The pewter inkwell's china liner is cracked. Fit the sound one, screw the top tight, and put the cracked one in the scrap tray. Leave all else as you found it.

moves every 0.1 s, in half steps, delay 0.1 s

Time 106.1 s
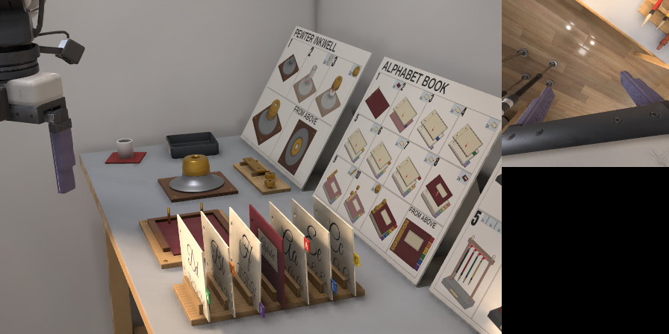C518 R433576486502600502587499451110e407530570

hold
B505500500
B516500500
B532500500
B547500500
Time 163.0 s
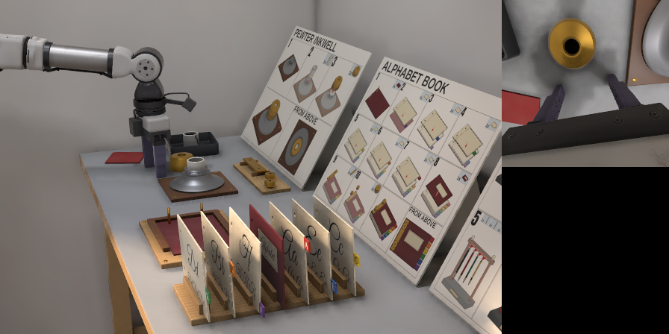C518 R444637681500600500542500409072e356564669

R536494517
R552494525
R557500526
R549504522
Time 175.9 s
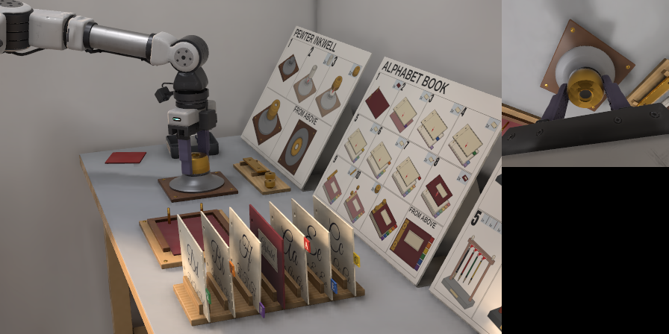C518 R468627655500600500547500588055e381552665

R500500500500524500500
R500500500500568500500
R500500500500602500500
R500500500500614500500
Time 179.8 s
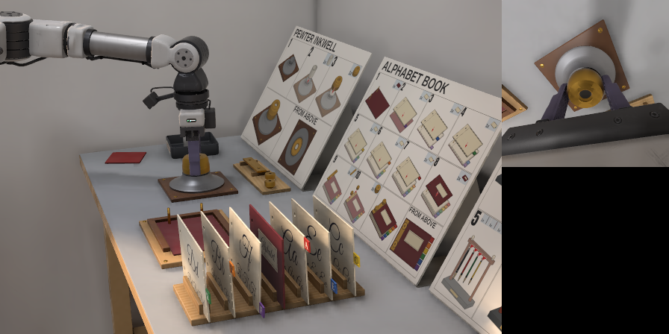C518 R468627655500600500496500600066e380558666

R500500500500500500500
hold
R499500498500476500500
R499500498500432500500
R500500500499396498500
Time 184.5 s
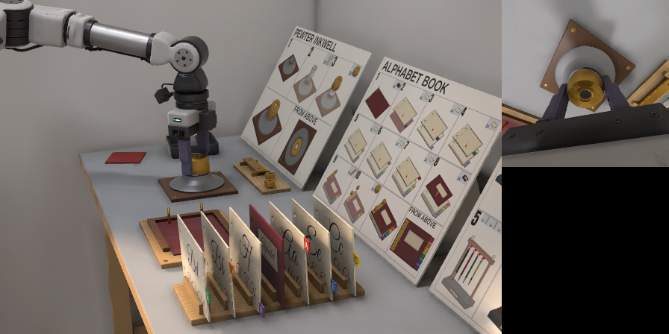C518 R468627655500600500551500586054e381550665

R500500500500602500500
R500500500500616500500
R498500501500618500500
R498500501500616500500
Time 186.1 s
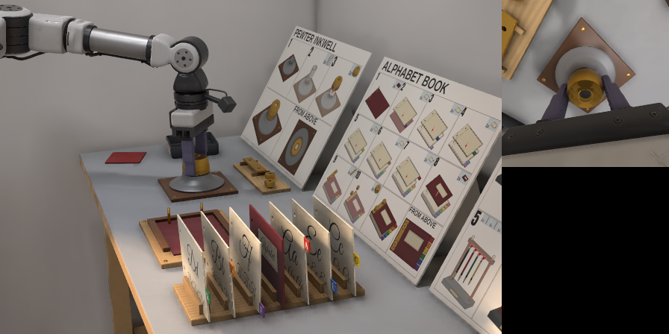C518 R469628655500600499442499419054e380555665

R497500503502616501500
R497500503502618499500
R497500503502618499500
R499500502502616499500
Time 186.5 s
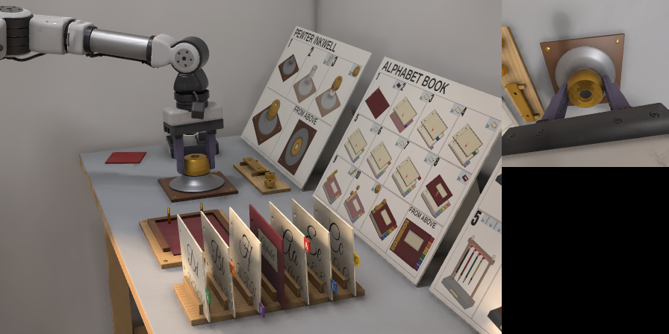C518 R469628654500600499403500477054e380555665

R499500502502616499500
R499500502502616499500
R499500502502618499500
R499500502502618499500
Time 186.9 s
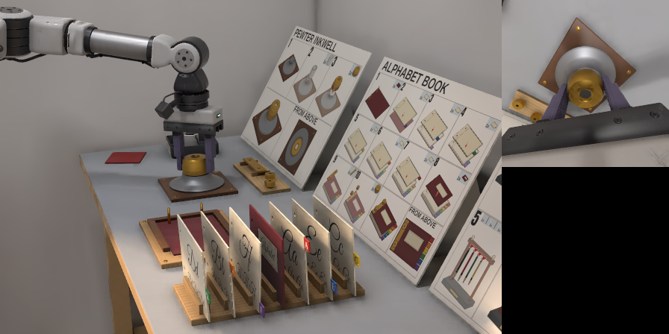C518 R468628655499600499417500555054e380556665

R499500502502618499500
R499500502502616499500
R499500502502592499500
R499500502502548499500
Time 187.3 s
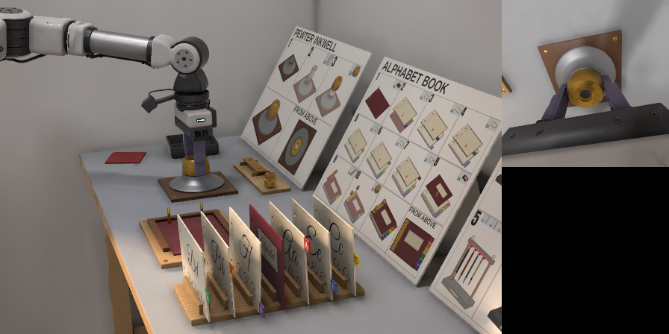C518 R468628655499600499489501599054e380556665

hold
hold
R499500502502500499512
hold
hold
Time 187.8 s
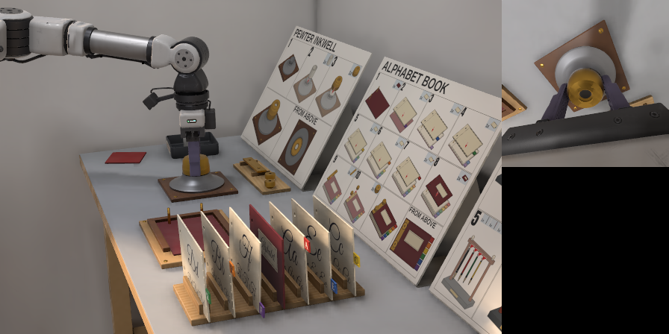C518 R468628655499600499496501600054e380556665

hold
R502500499500492500500
R502500499499456498500
R500500500499416498500
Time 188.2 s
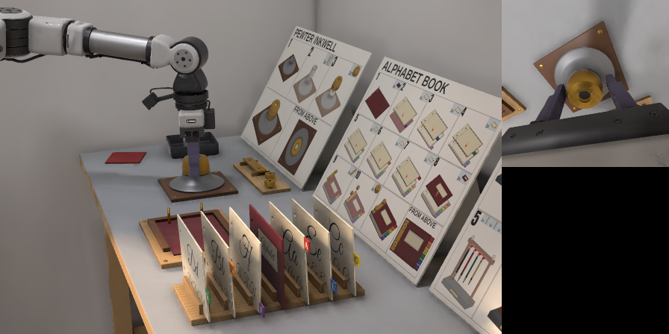C518 R468628655499600500491500600066e380556666

R498500501500392500500e498502501
R500500500500388500500
R502500499500388500500
R500500500500388500500
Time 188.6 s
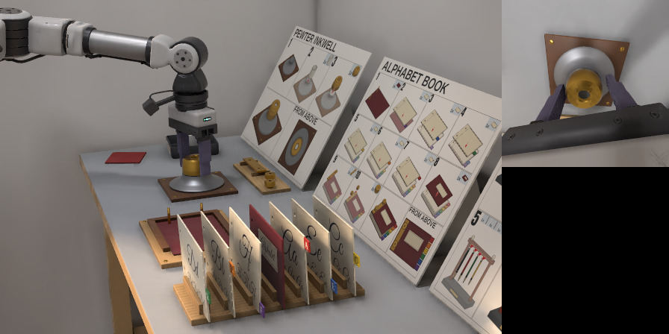C518 R468628655500600500420500560066e380556666

R500500500499388498500
R500500500499388498500
R500500500499388498500
R499500498498388501500e498502501
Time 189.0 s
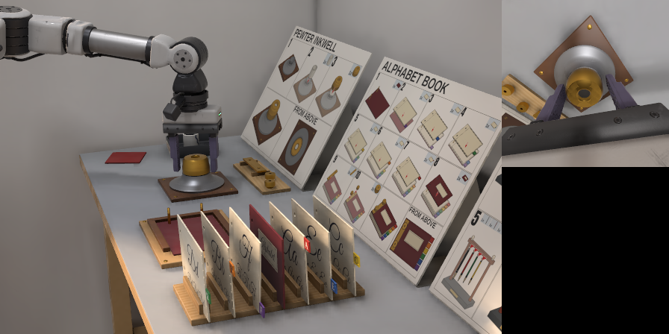C518 R468628655500600500401500486066e380555666

R499500498498388501500
R500500500500388500500
R501500502500390500500
R500498500499390498500
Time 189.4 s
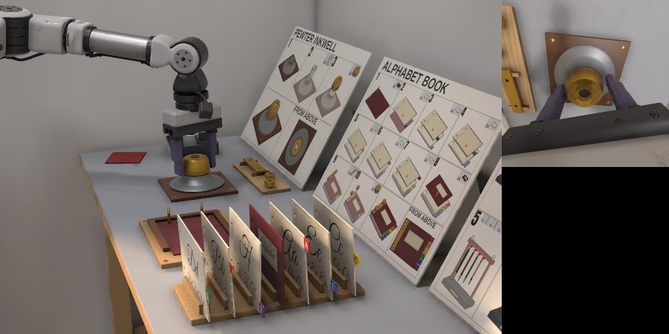C518 R468628655500600500433500426066e380555665

R500500500499388498500
R500500500500388500500
R500500500500388500500
R500500500500388500500
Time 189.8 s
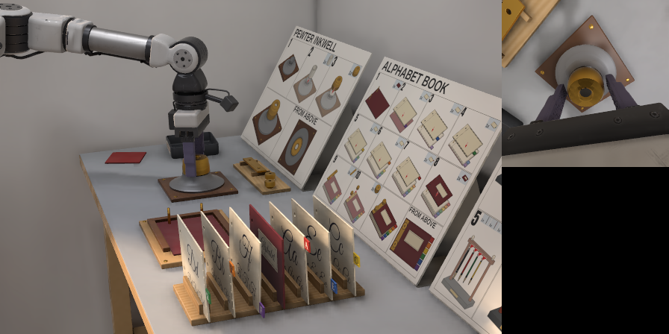C518 R468628655500600500504500400066e380554665

R500500500499388498500e496502501
R500500500499388498500
R500500500500388500500
R500500500500388500500
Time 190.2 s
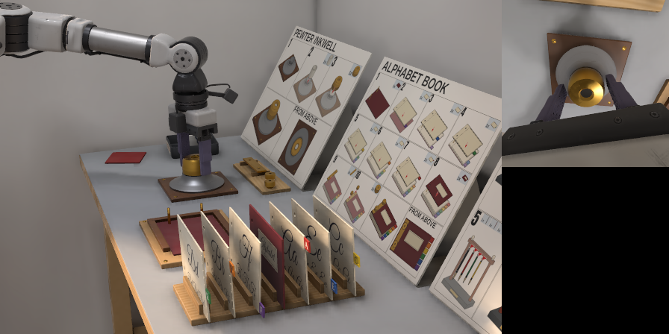C518 R468628655500600500580500440066e380553665

R500500500500388500500
R500500500499388498500
R500500500499388498500
R500500500500388500500
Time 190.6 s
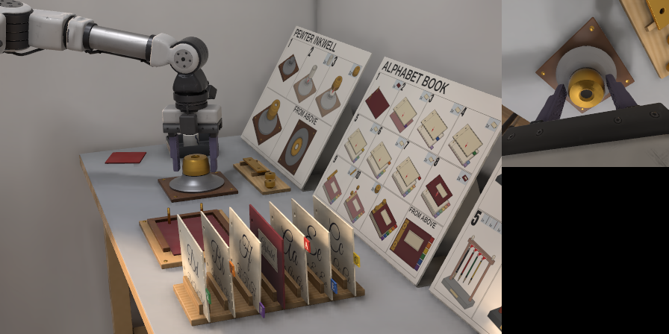C518 R468628655500600500600500505066e380552665

R500500500498388501500
R500500500498396501500
R500500500500432500500
R500500500500472500500
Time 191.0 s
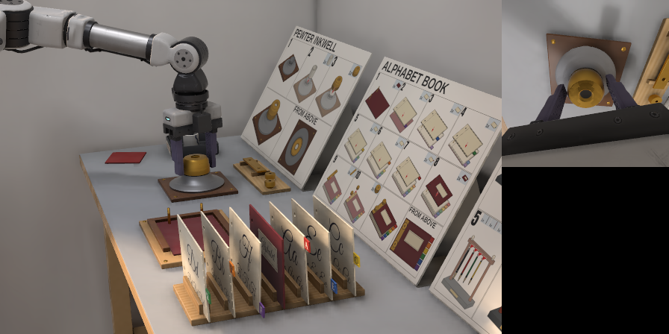C518 R468628655500600500570500571066e381551665

hold
hold
R500500500500500500478
hold
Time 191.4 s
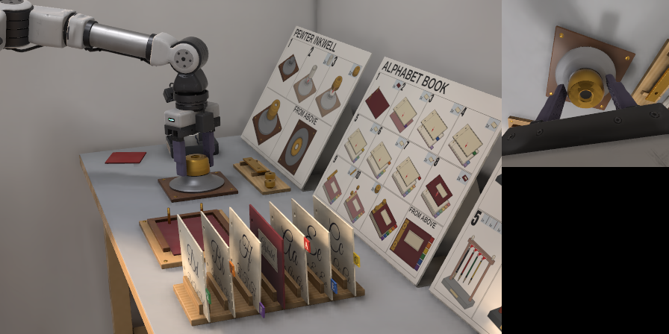C518 R468628655500600500566500575066e381551665

hold
hold
hold
hold
R500500500500508500500
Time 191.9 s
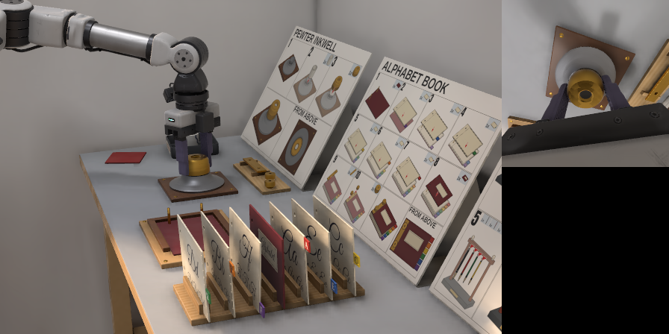C518 R468628655500600500566500575054e381551665

R500500500500546500500e496508501
R500500500500588500500
R500500500500612500500
R500500500502616499500
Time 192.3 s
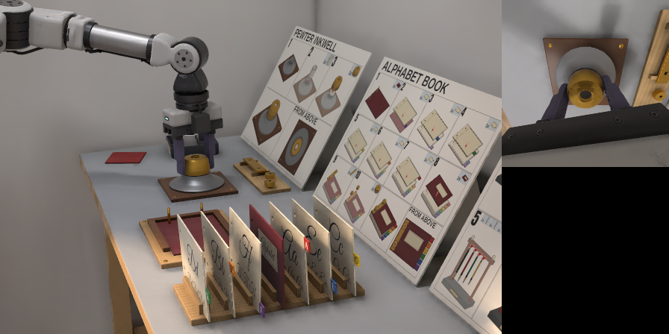C518 R468628655500600500594500534054e381552665

R500500500502616499500
R498500501502616499500
R498500499502618499500
R498500499502618499500
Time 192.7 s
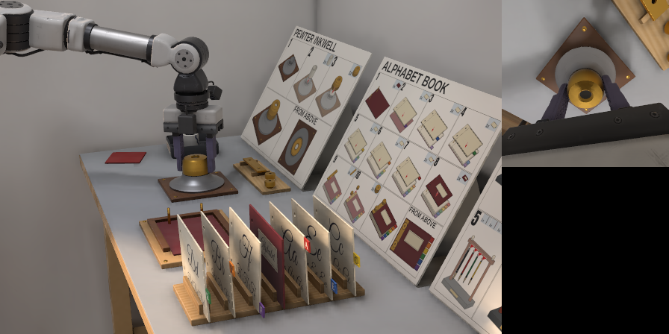C518 R469628655500600500589500454054e381553665

R498500499502616499500
R498500499502616501500
R496500499502616501500
R496500501502614501500
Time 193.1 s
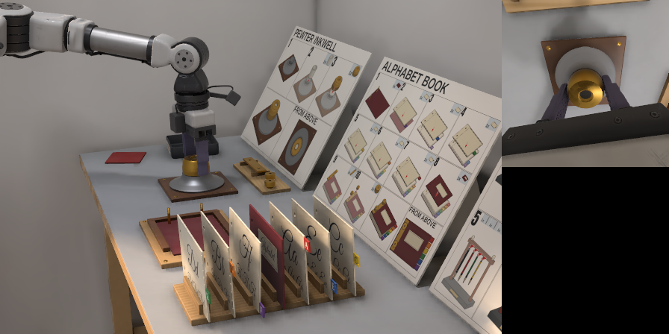C518 R469628655500600500527499404054e380554665

R496500501502602501500
R496500501502584501500
R496500501502564501500
R496500501502550501500
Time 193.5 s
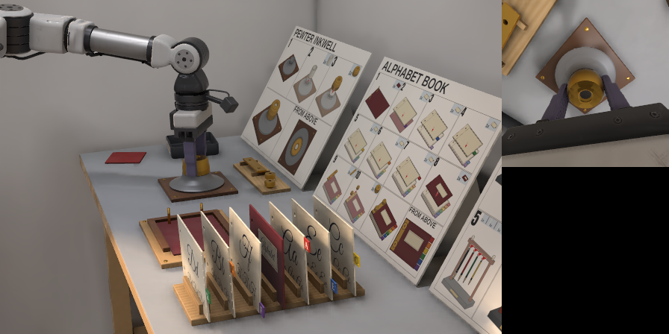C518 R469628655500600499463499407054e380554665

R496500501502538499500
R497500503502528499500
R497500503502518501500
R497500503502510499500
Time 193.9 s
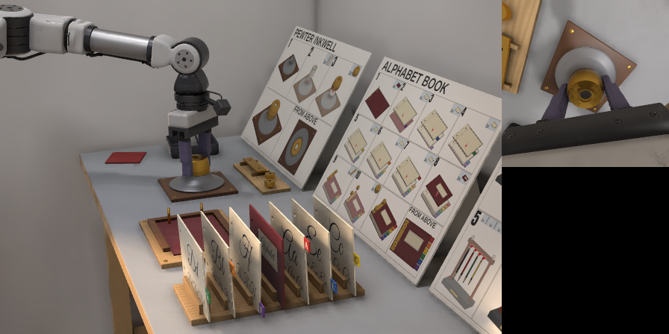C518 R469628654500600499449499414054e380555665

R497500503502506499500
hold
R497500503502504499500
R497500503502506499500
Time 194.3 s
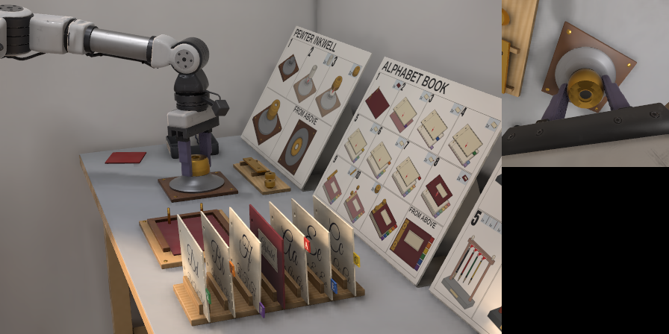C518 R469628654500600499446499416054e380555665

hold
R497500503502504499500
R497500503502504499500
R497500503502504499500
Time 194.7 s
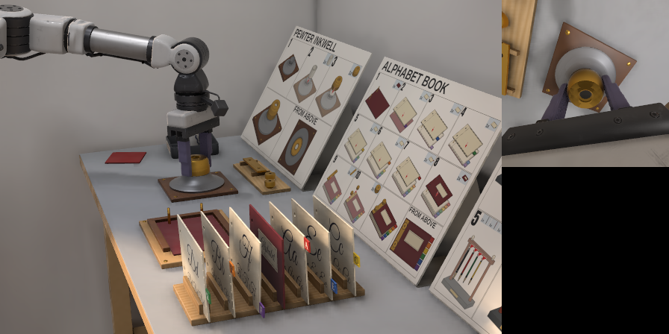C518 R469628654500600499444499417054e380555665

R497500503502504499500
hold
R500500500500500500500
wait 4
R500500500500500500526
hold
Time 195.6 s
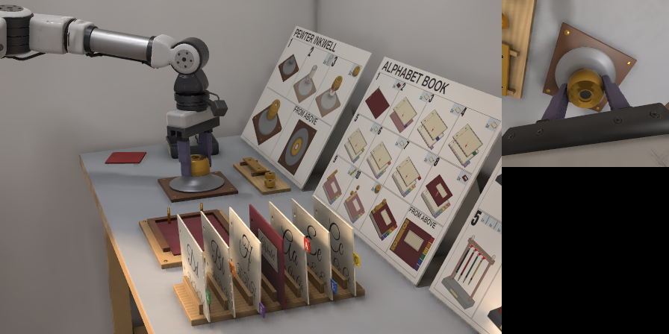C518 R469628654500600499443499418054e380555665

hold
hold
hold
hold
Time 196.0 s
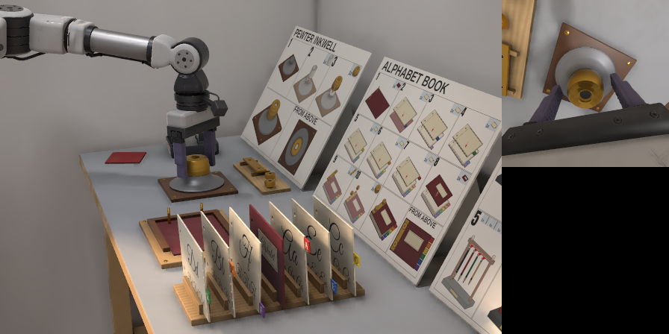C518 R469628654500600499443499418080e380555665

R500492500499498498500
R500470500499496496500
R499446498498492492500
R496428495497488488500
R494428491496486485500
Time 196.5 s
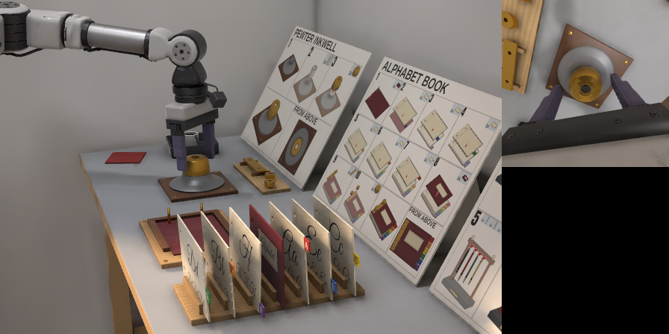C518 R469619654505600498448501415080e377551666

R494446493496482478500
R498468494495478474500
R498480494493474473500
R498482494493474473500
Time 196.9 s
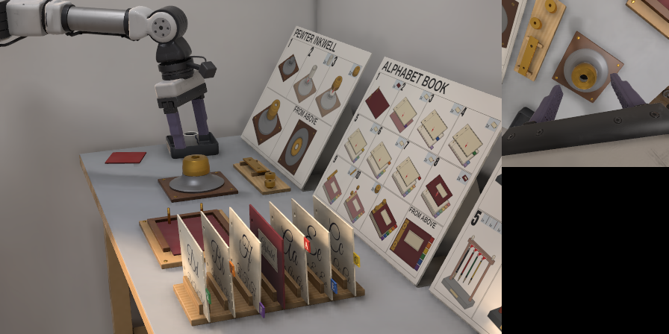C518 R468611653520598497459505409080e366549668

R498480494492476471500
R498480494494476471500
R497482497495476472500
R497480497495476472500
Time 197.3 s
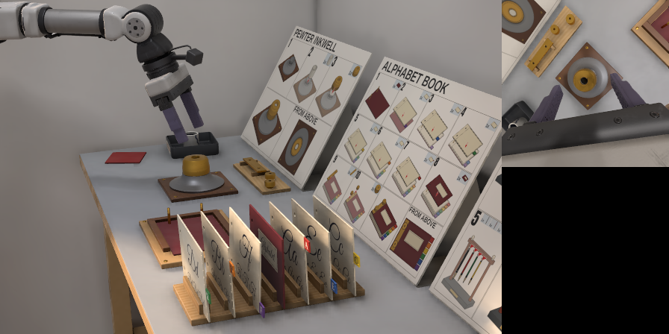C518 R468607652539592498478507403080e355552669

R497480497493476473500
R495480495493476473500
R495480495493476473500
R495480495495476474500
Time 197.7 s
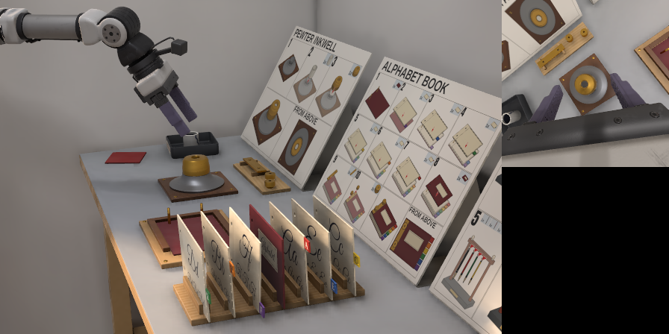C518 R467602651558582503498505400080e345555669

R496482495496478476500
R496484495494482479500
R497488497495486483500
R498492499497490488500
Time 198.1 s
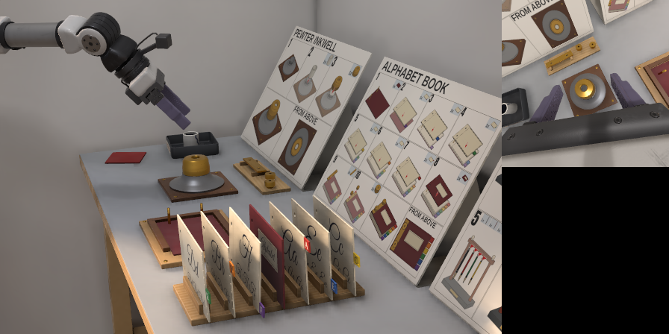C518 R466599650568573508511501401080e339560669

R498496501
hold
R500500500
hold
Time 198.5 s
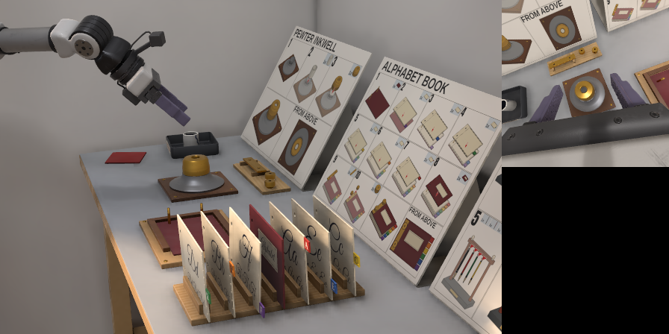C518 R466598650570571510514500401080e338561668

hold
hold
hold
hold
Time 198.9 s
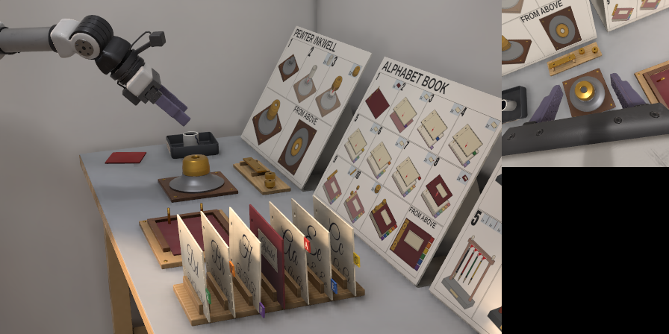C518 R466598650570571510514500401080e338561668

hold
hold
hold
hold
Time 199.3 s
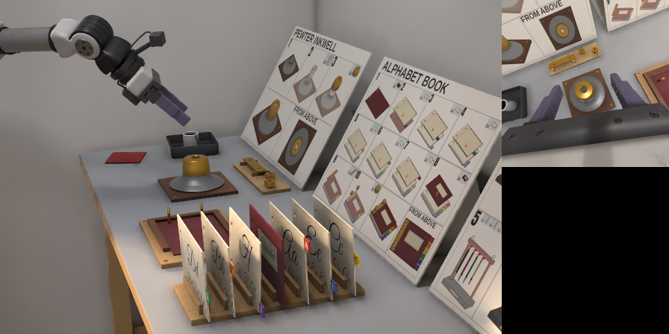C518 R466598650570571510514500401080e338561668

done
